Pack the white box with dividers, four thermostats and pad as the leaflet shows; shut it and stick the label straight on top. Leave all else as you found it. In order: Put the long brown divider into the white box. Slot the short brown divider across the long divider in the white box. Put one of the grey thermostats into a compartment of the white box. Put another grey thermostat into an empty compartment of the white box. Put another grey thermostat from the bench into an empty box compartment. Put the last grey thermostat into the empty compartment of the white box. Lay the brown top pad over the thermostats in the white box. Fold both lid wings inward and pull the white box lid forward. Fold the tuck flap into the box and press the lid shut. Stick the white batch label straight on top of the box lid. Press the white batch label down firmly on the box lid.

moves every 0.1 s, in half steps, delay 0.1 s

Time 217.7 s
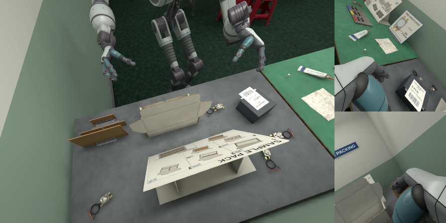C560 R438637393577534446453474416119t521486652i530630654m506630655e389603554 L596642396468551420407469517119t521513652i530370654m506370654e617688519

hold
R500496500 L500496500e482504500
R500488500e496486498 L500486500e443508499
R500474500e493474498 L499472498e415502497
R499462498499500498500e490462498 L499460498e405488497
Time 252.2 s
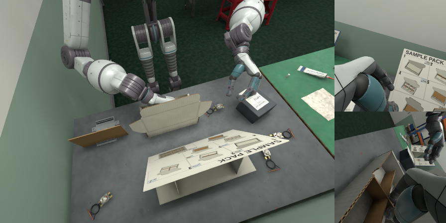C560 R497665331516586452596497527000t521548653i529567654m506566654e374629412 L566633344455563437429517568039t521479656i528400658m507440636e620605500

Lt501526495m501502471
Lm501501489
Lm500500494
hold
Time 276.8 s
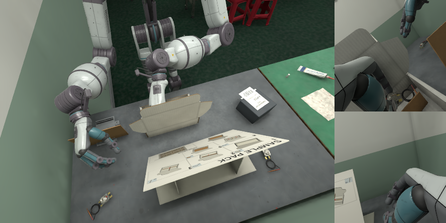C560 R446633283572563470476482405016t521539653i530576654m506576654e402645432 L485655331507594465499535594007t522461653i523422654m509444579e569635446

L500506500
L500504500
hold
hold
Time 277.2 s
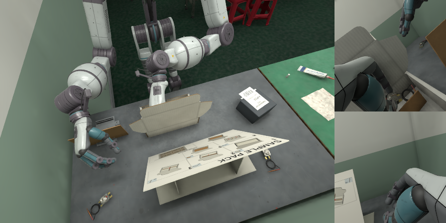C560 R446633283572563470476482405016t521539653i530576654m506576654e402645432 L485656331507594465499535594007t522461653i523422654m509444579e569635447

hold
Rt500499501i499503501
Rt499488503i498516504m500493495
Rt500469503i496535503m502478471
Rt500457500i494544499m502478452
Rt501462497i493538495m502487452
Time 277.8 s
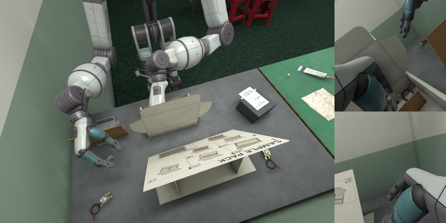C560 R446633283572563470476482405048t521513656i526608658m507555627e402645432 L485656331507594465499535594007t522461653i523422654m509444579e569635447

Rt501473496m501500468
Rm501501485
hold
Rm500500497
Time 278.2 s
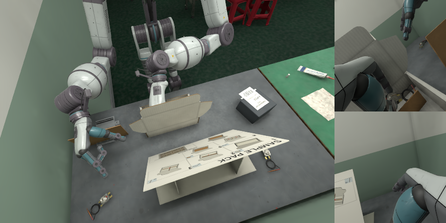C560 R446633283572563470476482405083t522487652i522627653m509554594e402645432 L485656331507594465499535594007t522461653i523422654m509444579e569635447

hold
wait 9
R497500497500498503500t500509502i500497501 Lt501494499i501506499
R495502491501494507500t500512501i500494501 Lt500499500i500501500
R491502484500490513500t500514501i500491501 L500498500t500501500i500499500
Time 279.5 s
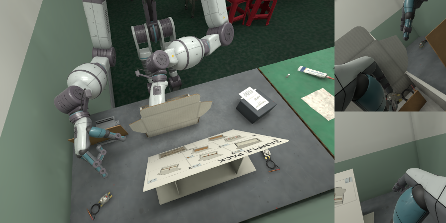C560 R446633283571565471478482404076t522493653i522624654m508555593e401644430 L485656331507594465499535594008t522461653i523421655m509444579e569635447

R488504476500486518500t500512500i500490500 L500494500
R485508471501480526500t499511500i499490500 L500484503t500501500i500499500
R483508465499478530500t499511500i499489500 L501472507t500501500i500499500
R481508463498476531500t500512500i500489500 L506456516500500503500
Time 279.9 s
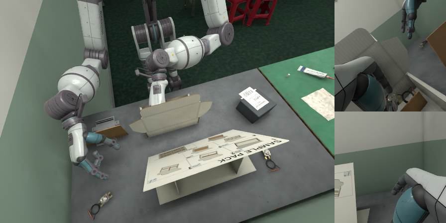C560 R443635277562575480493479402055t521507653i521611655m508555593e391639420 L485653331507593465499535594010t522462653i523420655m509444579e569635446

R481510463496476532500t500512500i500489500 L517448525500498506500t500503500i500499500m500501506e521494509
R484506463495476531500t500511500i500489500 L536440538499494511500t500503500i500499500m500502509e537494524
R486506465495476531500t500509500i500489500 L555438548497492518500t500503500i500499500m500502509e549494545
R486508465495476531500t500509500i501489500 L574440552497490524500i500499500m500502505e562492565
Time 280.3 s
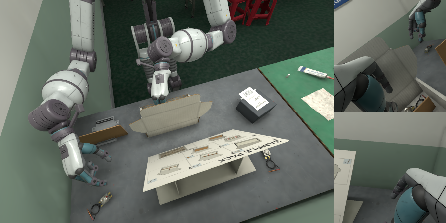C560 R438637270547587487514477404035t521521653i521597655m508555593e381630408 L491641338501593464494536593012t521465653i523419655m509446587e576634451

R486508465495476531500t500499500i500497500 L587440549495486528500m500501504e568488576
R487506466495476531500t500505499i501493499m500500498 L598442540495484531500m500500503e570482577
R487510469496476532500t500499500i500498500m500500501 L601446529493482532500e568478576
R488508471495478531500t500503500i500497500m500500501 L605446512493482532500m500499502
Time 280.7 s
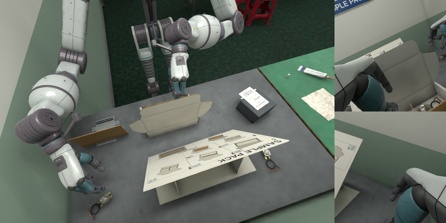C560 R435640264529595490535480409027t521525653i522590654m508554592e377622397 L509630346486591460476536590013t521466653i523418655m509447591e590631466

R489504469495478531500t500502500i500497500m500500501 L607448498493480532500
R488508474496478532500t501509499i501490499m500500497 L609454485495480534500
R488508474496476532500t500501500i500499500m500500501 L607458474493480535500e545472540
R488506476498476531500i500502500m500500501 L608462462493480532500e540472528
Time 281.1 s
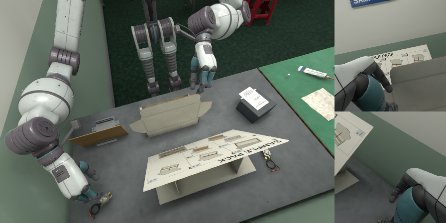C560 R432641258510599490553487416019t522530652i523584654m508554591e375614389 L529619344471584454457531585013t521466653i523418655m509446592e600625477

R489506478498478531500 L607468455494480529500e531478521
R491504481497480527500 L603474448492482528500e519484513
R493506485497482524500 L603478445491482526500e514488507
R494504490499488517500 L603482442493484525500
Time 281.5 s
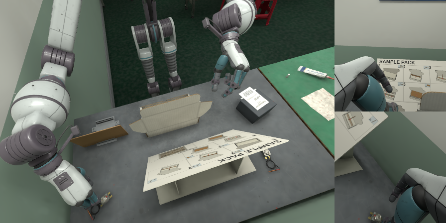C560 R429642254492599488566497425024t521527653i522589654m508554593e375609382 L550614333461575446441524577013t521466653i523418655m509446592e605621480

R496502493499492511500 L601486442491484523500
L589492447491486521500
L576494456493490517500
L555496469494492511500
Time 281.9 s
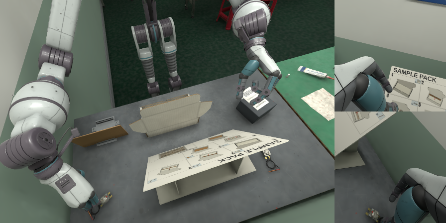C560 R428643253487598488569500428024t521527653i522589654m508554593e375607380 L568611323455566439431518570013t521466653i523418655m509446592e607619478

L537498479495494507500
L513502491
L505498496
hold
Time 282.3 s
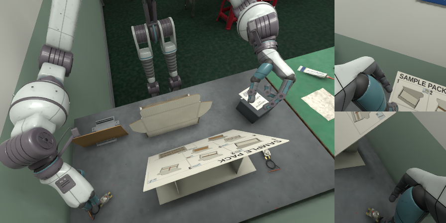C560 R428643253488598488569500428024t521527653i522589654m508554593e375607380 L573611320455563437429517568013t521466653i523418655m509446592e607620477

hold
R502508499
R502520496
R502540490
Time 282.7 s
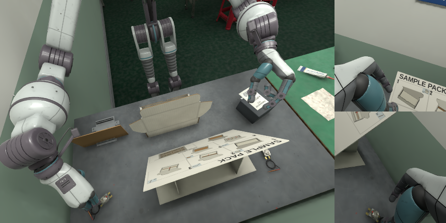C560 R428644253488598488569500428024t521527653i522589654m508554593e376608380 L573611320455563437429517568013t521466653i523418655m509446592e606620477

R502554487
R503564485501500502500
R503568485
R501564486
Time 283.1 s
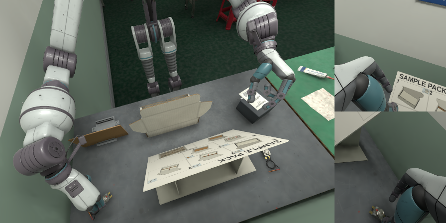C560 R429656250487599489569501428024t521527653i522589654m508554593e380609380 L573611320455563437429517568013t521466653i523418655m509446592e606620477

R499556490498502501500
R498542494
R495532497
R496522498
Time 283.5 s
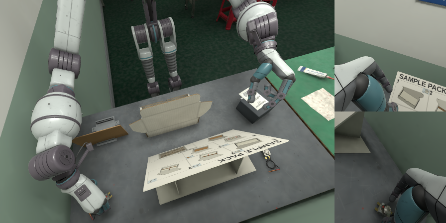C560 R428666249486598489568501427024t521527653i522589654m508554593e383611380 L573611320455563437429517568013t521466653i523418655m509446592e606620477

R499514498
R500506500
R500502500
hold
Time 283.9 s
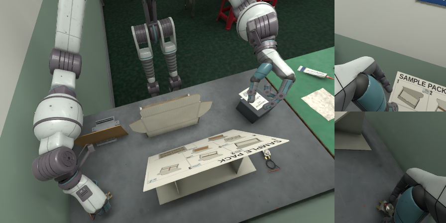C560 R428667248486598488568501427024t521527653i522589654m508554593e384611380 L573611320455563437429517568013t521466653i523418655m509446592e606620477

hold
Rt500503500i500498500
Rt500506500i500494500
Rt500510500i501491500
Rt500511500i501489500
Rt500510500i501489500
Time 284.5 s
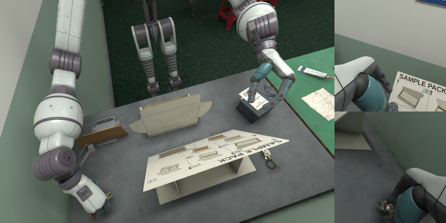C560 R428668248486598488568501427014t521534653i523582655m508554593e384611380 L573611320455563437429517568013t521466653i523418655m509446592e606620477

Rt500506500
Rt500501499i500498499m500500499
Rt501505497i501494497m500500496
Rt501509496i502490496
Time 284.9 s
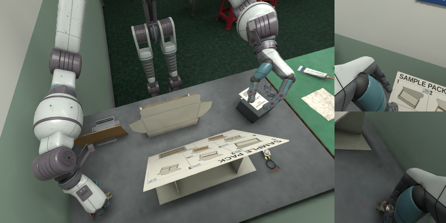C560 R428667248486598488568501427010t521536654i523579656m508554593e384611380 L573611320455563437429517568013t521466653i523418655m509446592e606620477

Rm500500496
Rt501511498m500500496
Rm500500496
Rm500500496
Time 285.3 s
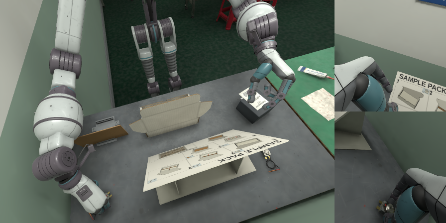C560 R428668248486598488568501427009t521537652i524578654m509555587e384611380 L573611320455563437429517568013t521466653i523418655m509446592e606620477

Rm500500496
hold
Ri501490498m500500496
R500492500
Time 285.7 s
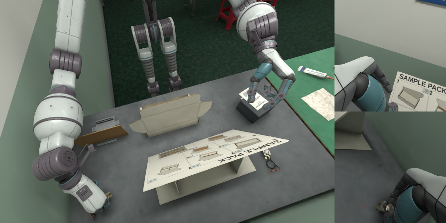C560 R428668248486598488568501427009t521537653i524578654m509555583e384611380 L573611320455563437429517568013t521466653i523418655m509446592e606620477

R500484500
R503468503m500501498
R508456509501502502500
R517440522503504503500
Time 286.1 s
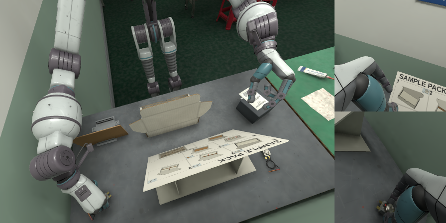C560 R428663249486598488568501427009t521537653i523578655m509555580e382611380 L573611320455563437429517568013t521466653i523418655m509446592e606620477

R527430535503504503500
R537424552504506505500
R544424563504508505500
R546424571505510503500
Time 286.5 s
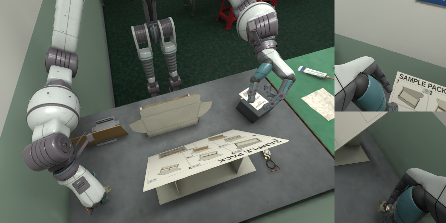C560 R434649257483598490565504424009t521537653i523578655m509556579e378611382 L573611320455563437429517568013t521466653i523418655m509446592e606620477

R544424573507510502500
R543424577508508501500
R540426579509508498500
R535428583509508495500
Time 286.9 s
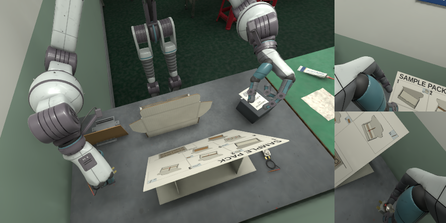C560 R443634272482598495560507421009t521537653i523578655m509556579e376611385 L573611320455563437429517568013t521466653i523418655m509446592e606620477

R532430586509508492500
R531434587511508491500
R528438590511508488500
R526442594514508485500
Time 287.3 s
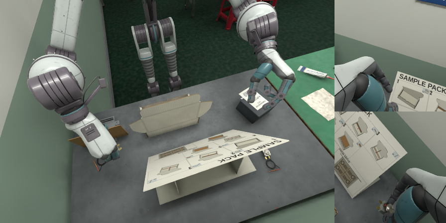C560 R449621289487599500556508418009t521537653i523578655m509556579e374613388 L573611320455563437429517568013t521466653i523418655m509446592e606620477

R523448597514508483500
R521456601514508480500e502526533
R521468604516506478500e504534541
R525484605517508477500
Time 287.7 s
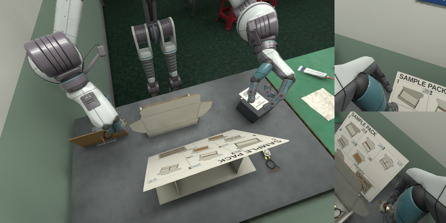C560 R454611309499600508553507415009t521537653i523578655m509556579e373618395 L573611320455563437429517568013t521466653i523418655m509446592e606620477

R528500603517508477500
R531524597516510478500
R536542591514512480500
R541562578514512485500
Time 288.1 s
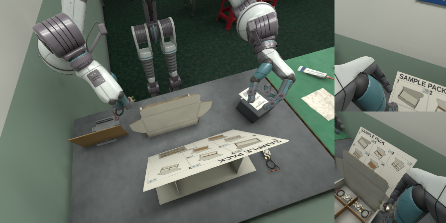C560 R461612329515597517548508413009t521537653i523578655m509556579e374627409 L573611320455563437429517568013t521466653i523418655m509446592e606620477

R546574566512512490500
R550586549510514494500e533546578
R551592538507514499500
R548584525504514502500
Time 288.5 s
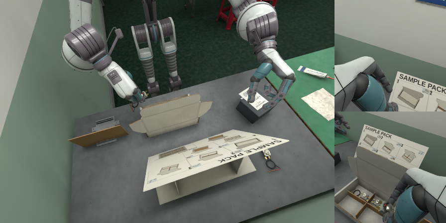C560 R470627342524594523540512409009t521537653i523578655m509556579e380636424 L573611320455563437429517568013t521466653i523418655m509446592e606620477

R541572517503512503500
R530552511500508503500
R521534506500504503500
R510516502
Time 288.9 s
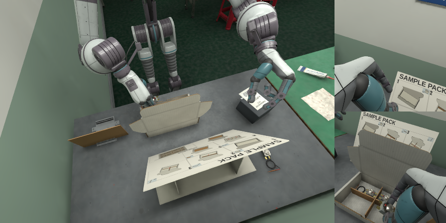C560 R478641345523595523534514407009t521537653i523578655m509556579e385639430 L573611320455563437429517568013t521466653i523418655m509446592e606620477

Rt502510497
hold
hold
R500506497500502500500
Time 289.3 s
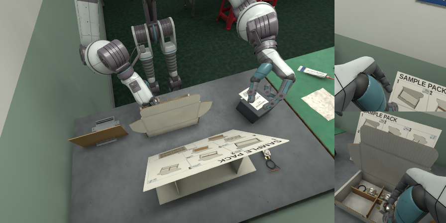C560 R479642345523595523533514407009t522537653i523578655m509556579e385639430 L573611320455563437429517568013t521466653i523418655m509446592e606620477

R502512496500504500500
R505524496501504502500
R505532496500506503500
R505542496
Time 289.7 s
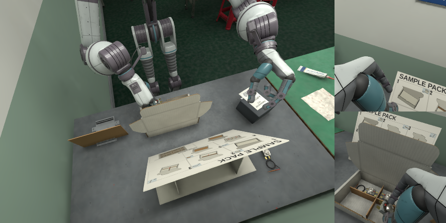C560 R479645345523595523531515406009t522537653i523578655m509556579e386640431 L573611320455563437429517568013t521466653i523418655m509446592e606620477

R505546496500506500500
R503544497
R502540499
R499530498
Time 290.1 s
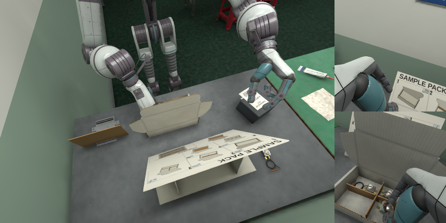C560 R480654344523595522528515405009t522537653i523578655m509556579e387641435 L573611320455563437429517568013t521466653i523418655m509446592e606620477

R500522500
R500512500
R500506500
R500502500
